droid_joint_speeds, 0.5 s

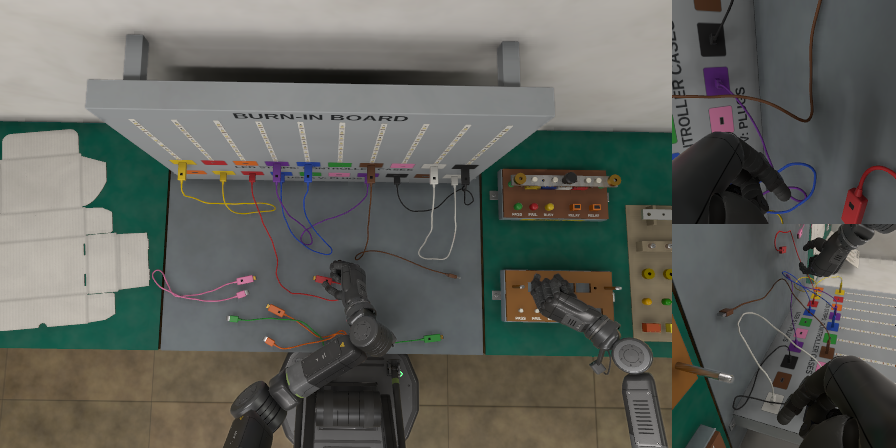R joints -30 65 19 102 123 -43 -136, 408 -424 163, 81 0 -59, 0 100 0, 16, tips 15 25 124, 15 69 125, 6 43 74, -10 40 66, -21 39 59. L joints 17 2 -52 101 -35 -95 2, 410 65 73, 19 70 -69, -91 39 14, 16, tips 15 -25 124, 15 -69 125, 7 -44 75, -10 -40 67, -21 -39 59. Torso joints 383. Base. Camera 383 61 1275, 13 -1 -99, 1 -100 1

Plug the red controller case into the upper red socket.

[-0.01, 0.00, 0.00, 0.01, 0.00, 0.01, 0.01, 0.83, 0.000, 0.000, 0.000, 0.000, 0.000, 0.000, 0.000, 0.000, 0.000, 0.000, 0.000, 0.000, 0.000, 0.000, 0.000, 0.08, -0.05, -0.32, -0.44, -0.29, -0.17, 0.65, 0.83, 0.000, 0.000, 0.000, 0.000, 0.000, 0.000, 0.000, 0.000, 0.000, 0.000, 0.000, 0.000, 0.000, 0.000, 0.000, 0.000, 0.000, 0.000, 0.000]
